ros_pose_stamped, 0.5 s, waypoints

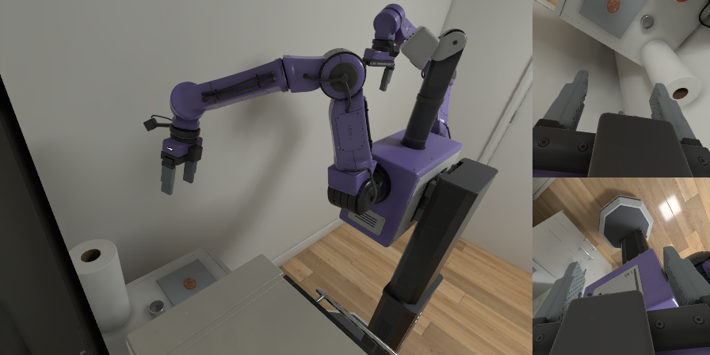R 300 -150 554, 0 0 -100, -42 -91 0, 94. L 379 561 365, 3 17 -99, -41 90 14, 74. Camera -217 851 787, 60 -61 -52, -67 -74 9
right_pose: {position: {x: 0.2999, y: -0.1503, z: 0.5542}, orientation: {x: 0.976, y: -0.218, z: 0.000, w: 0.000}}
right_gripper: {position: 0.0940}
left_pose: {position: {x: 0.3792, y: 0.5610, z: 0.3652}, orientation: {x: -0.205, y: 0.975, z: 0.080, w: 0.033}}
left_gripper: {position: 0.0741}

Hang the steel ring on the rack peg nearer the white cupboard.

right_pose: {position: {x: 0.2999, y: -0.1498, z: 0.5542}, orientation: {x: 0.976, y: -0.217, z: 0.000, w: 0.000}}
left_pose: {position: {x: 0.3524, y: 0.6075, z: 0.2618}, orientation: {x: 0.332, y: 0.934, z: 0.131, w: -0.017}}
left_gripper: {position: 0.0671}
